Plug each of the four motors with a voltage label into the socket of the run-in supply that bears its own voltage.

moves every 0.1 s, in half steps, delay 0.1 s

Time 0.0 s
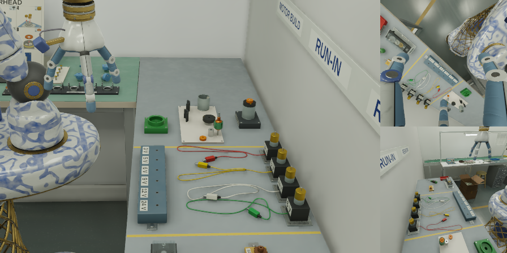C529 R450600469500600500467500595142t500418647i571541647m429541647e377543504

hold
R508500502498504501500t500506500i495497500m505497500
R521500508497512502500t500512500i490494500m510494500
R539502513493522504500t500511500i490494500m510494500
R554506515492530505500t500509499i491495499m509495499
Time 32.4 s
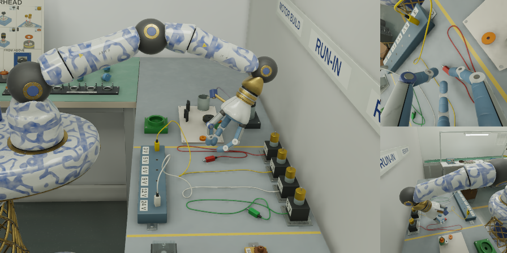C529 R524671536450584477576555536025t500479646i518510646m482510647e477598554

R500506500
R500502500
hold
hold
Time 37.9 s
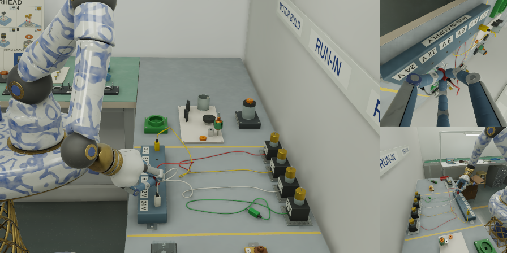C529 R483664482555564554546423545008t500490644i513505645m488505645e451559498

R503512501499498498500
R503512501
R500508500
R500504500
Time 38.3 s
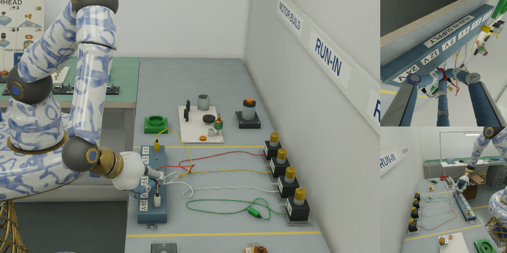C529 R483666482555564554545423546008t500490644i513505645m488505645e452561497

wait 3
R500500500
hold
hold
R500504500
R500510500
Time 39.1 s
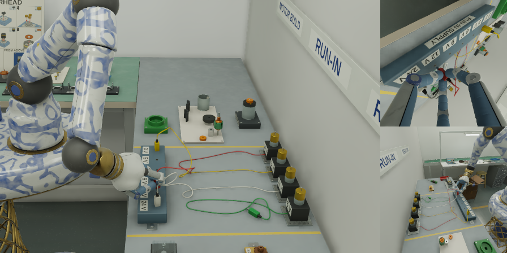C529 R483666482555564554545423546008t500490644i513505645m488505645e453561497

R500510500
R499508498
R499506498
R500506500
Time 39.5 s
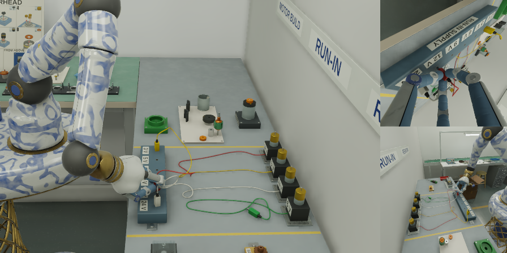C529 R483668481555564554545423546008t500491644i513505645m488505645e454562496

hold
hold
hold
hold
R500502500498500504500t500508496i485493492m515493491
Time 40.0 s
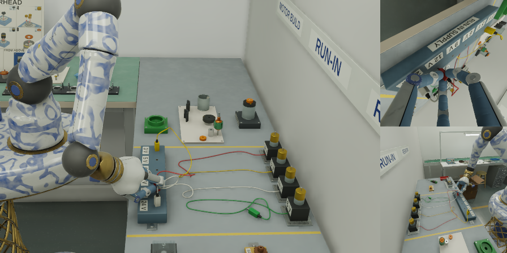C529 R483669481555564554545423546007t500491644i513505645m488505645e454563495

R500502500494500506500t500513493i479490487m521489486
R501504502493500507500i478489486m522489486
R501504502494500506500
R504508502496500505500t500511493
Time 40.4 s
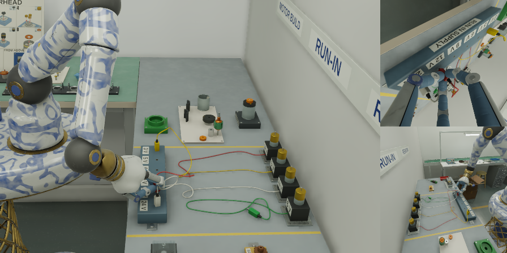C529 R483669481552568551548427549005t500493643i512505645m489504645e454562498

R505512504
R505516504
R505516504
hold
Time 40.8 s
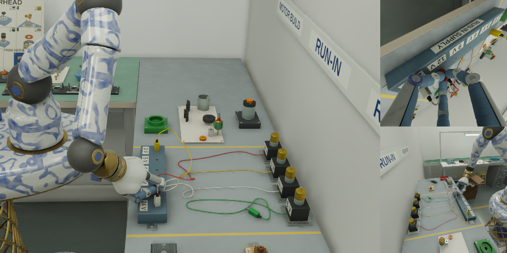C529 R483671481551569550549428549004t500494642i512506645m489505645e454562498

hold
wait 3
R505502504
R505494504
R503494505
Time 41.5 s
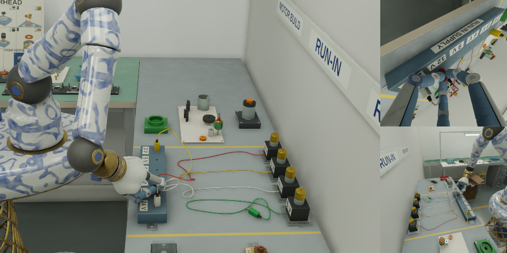C529 R484670481551570550549428549004t500494643i512505645m489505645e454562498

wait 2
R502500503
R502502503t500507496i484494491m516494490
Rt500496501i495501498m504501498
Rt500489503i504505501m495506501
Rt500487504i505506502m494506502
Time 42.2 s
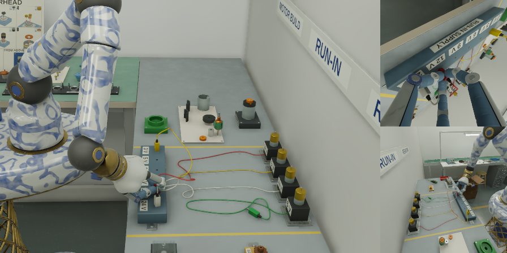C529 R484670482551570550549428550006t500492643i512504645m489504645e454561499

Rt500488504i505507502m494507502
Rt500496501i503504501
R500500500t500495501i502502500m498502500
R498496497t500495501i501500500
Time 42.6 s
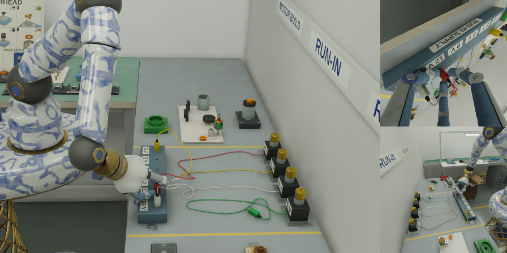C529 R484670482551570550549428549023t500482646i517510647m483510647e454561499

R494490494t500494501
R493476493501502502500t500495501
R494458494501506506500t500499500e478472525
R497442499501514516500t500502500e466456547
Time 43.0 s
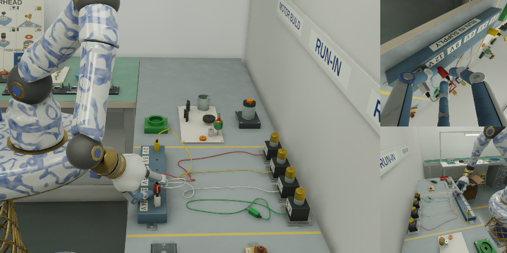C529 R483668481551570550550428549027t500477647i518511647m482511647e452560499

R500432504499520524500e451446561
R506430510499524529500e442448565
R512432516500524531500
R520438525502524529500
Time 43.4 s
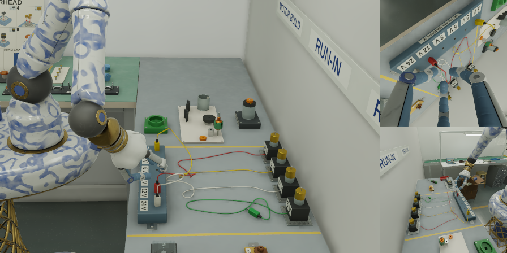C529 R483654481546577543566437541026t500479647i518511647m482511647e442549511

R527444532501524528500
R536452539499524529500
R540462546500526531500
R545472550502526529500
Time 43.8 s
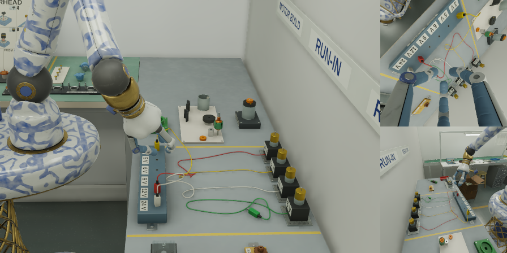C529 R488642488536586536584453528026t500479647i518511647m482511647e430542522

R546480551501524528500e514506538
R541490547502522525500
R534496540501518521500
R518498522500512512500
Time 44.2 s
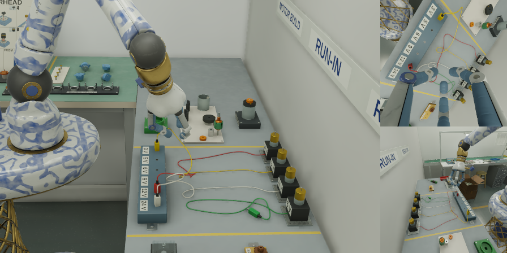C529 R498638498524592531595472512026t500479647i518511647m482511647e432543530

R507498507
hold
hold
hold
